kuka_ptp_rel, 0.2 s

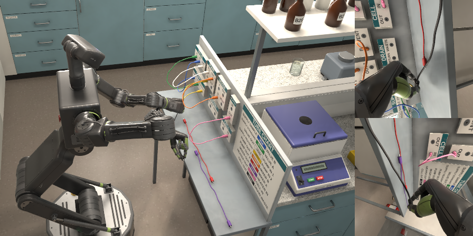R joints 112 28 -129 124 51 -104 76, 446 -252 92, 3 -80 -59, 100 5 -1, 2, tips 15 34 124, 16 57 126, 6 45 63, -10 43 56, -22 42 51. L joints 36 14 -47 110 -16 -92 -10, 543 123 54, 45 66 -60, -83 56 -1, 2, tips 15 -34 124, 16 -57 126, 7 -45 63, -10 -41 57, -22 -41 51. Torso joints 370. Base. Camera 9 -1384 1373, 25 71 -66, 96 -27 7

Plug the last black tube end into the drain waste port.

R: PTP_REL {A1 0.08, A2 0.02, A3 0.02, A4 0.16, A5 -0.07, A6 0.08, A7 -0.10}
R: GRIP(0.6)
L: PTP_REL {A1 -0.04, A2 0.01, A3 -0.03, A4 0.23, A5 -0.04, A6 -0.20, A7 -0.03}
L: GRIP(0.3)
L: SET_ring({ring_x 0.1, ring_y -1.2, ring_z -0.7})
